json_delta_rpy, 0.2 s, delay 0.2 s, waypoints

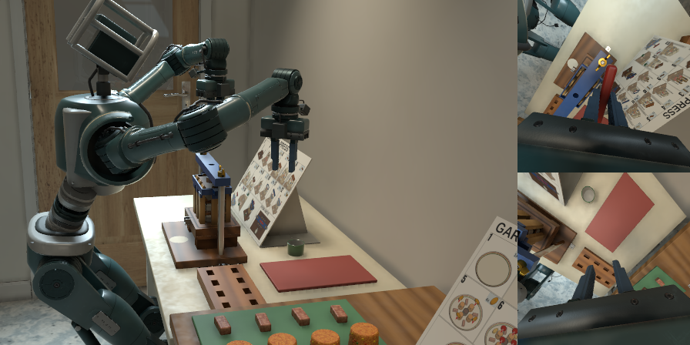R 441 -318 301, 0 -1 -100, 77 -64 1, 32. L 352 50 355, 0 0 -100, 91 42 0, 16. Base. Camera -41 -1652 658, 29 92 -26, 96 -29 3

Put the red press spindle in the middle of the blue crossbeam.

{"right": {"position": {"x": -0.4, "y": 0.1, "z": 0.2}, "rotation": {"roll": 0.2, "pitch": 0.4, "yaw": 0.1}}, "left": {"position": {"x": -28.5, "y": -88.3, "z": -6.8}, "rotation": {"roll": -0.3, "pitch": 0.0, "yaw": -19.5}, "grip": 0.07}, "base": {"forward": -0.1, "left": -0.1, "turn_left": 0.0}}
